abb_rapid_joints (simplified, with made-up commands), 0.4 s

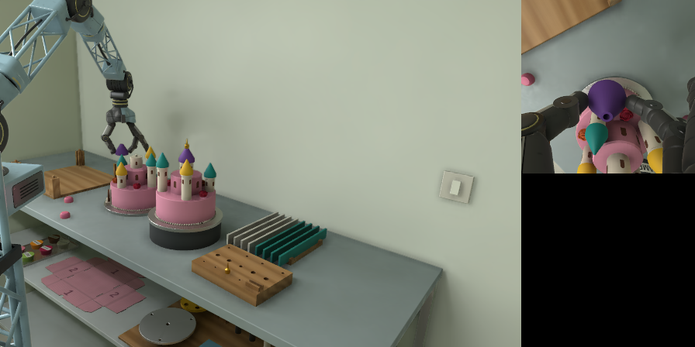R joints 15 45 10 87 -9 49 60, 812 -110 197, 1 0 -100, 47 -88 1, 45, tips 0 -36 176, 30 103 173, 0 32 178, -30 100 175. Torso joints 654. Base. Camera -906 -706 658, 96 1 -29, 3 -100 6
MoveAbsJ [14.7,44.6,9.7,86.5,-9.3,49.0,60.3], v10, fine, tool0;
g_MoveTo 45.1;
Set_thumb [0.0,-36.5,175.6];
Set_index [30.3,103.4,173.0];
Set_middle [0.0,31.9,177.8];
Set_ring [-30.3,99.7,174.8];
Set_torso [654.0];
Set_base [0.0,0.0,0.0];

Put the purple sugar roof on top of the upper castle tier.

MoveAbsJ [18.9,36.0,9.6,92.4,-7.3,51.9,58.8], v300, fine, tool0;
g_MoveTo 30.6;
Set_thumb [0.0,-27.7,173.7];
Set_index [30.3,101.8,173.6];
Set_middle [0.0,18.9,174.7];
Set_ring [-30.3,99.4,174.9];
